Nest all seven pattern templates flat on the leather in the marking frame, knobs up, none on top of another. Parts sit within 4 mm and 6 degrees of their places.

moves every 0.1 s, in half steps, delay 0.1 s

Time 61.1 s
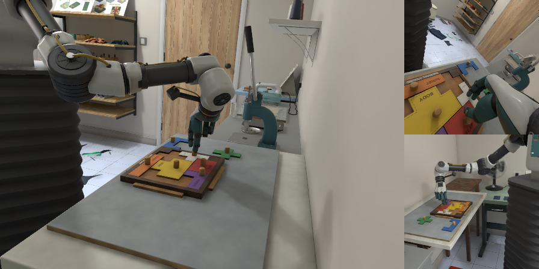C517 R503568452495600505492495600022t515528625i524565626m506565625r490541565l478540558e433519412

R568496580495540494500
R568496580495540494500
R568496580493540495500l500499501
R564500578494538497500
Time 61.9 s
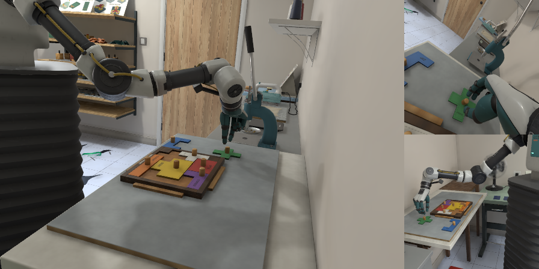C517 R527572478499600500537500593022t515529625i524565626m506565625r490541566l478539560e442524444

R500516504
hold
hold
hold
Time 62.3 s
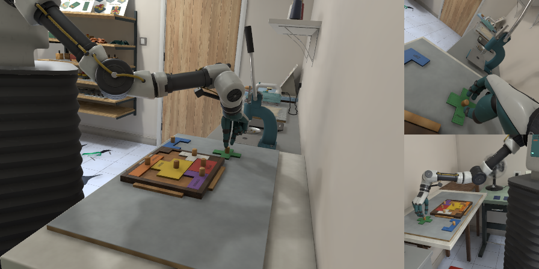C517 R528574479500600500538500593022t515528625i524565626m506565625r490541566l478539560e442524446

R498508500500502500500
R498518500t500506500i500494500m500495500
R498524500
R498518502t500506500i500493500m500495500
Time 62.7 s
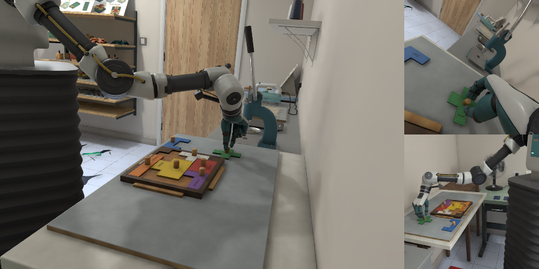C517 R528578479500600500539501592012t515533625i524560626m506561625r490541566l478539560e442524446

R496510502t500505500i500493500m500495500
R496500500502500498500t500501499i500498499m500495500
R496498500m500497500
R498496498t500507498i499495499m500499499
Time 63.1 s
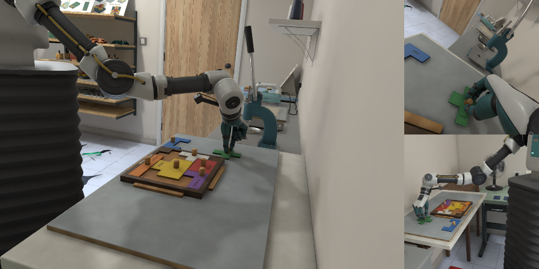C517 R528579479500600500539500592010t515533625i524558626m506558626r490541566l478539560e442525446

R498486500t501510498i499494499m500499498r500500497l501501498
R496474500
R496458500t501508498m500497498r500500497l501500497
R494448499498504500500r500500497l500500498
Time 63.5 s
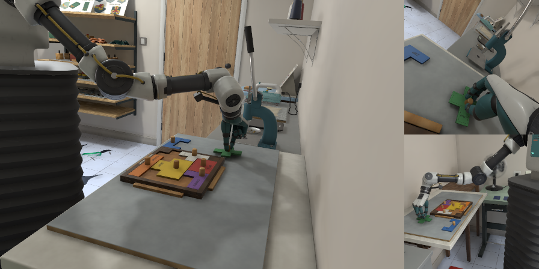C517 R528575479500600500539499592008t515535625i524557626m506559625r490541563l479539557e442525445

R483444494498516500500m500496499l500500498
R467450487500530500500i499494498r500500497l500500498
R448466479500546500500t501508498r500501498l500501498
R435480470500560500500t501509497i498494498m500496498r500501498l500501498
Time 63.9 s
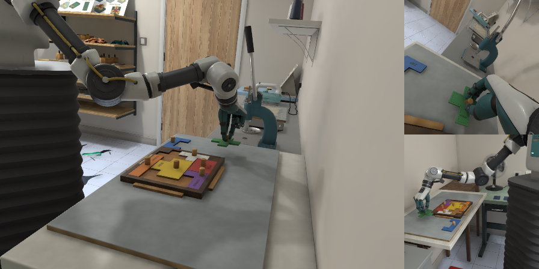C517 R521566476500600499559500581008t515535625i525557626m506559625r490541559l478540554e435530437

R427490469502568500500t502510497i498494498m500495498r500501498l501501498
R425494469502572500500r500501498l500501498
R425498471500572500500r500501498
R425498471500572502500l500501499
